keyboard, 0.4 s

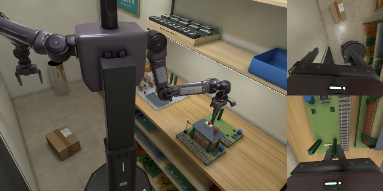R 506 832 964, 0 100 0, -80 0 -60, 15. L -690 733 1091, 0 100 0, 95 0 31, 110. Base. Camera 941, 3 59 81, 100 -5 0

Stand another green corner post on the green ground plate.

R> f2 w1 x15
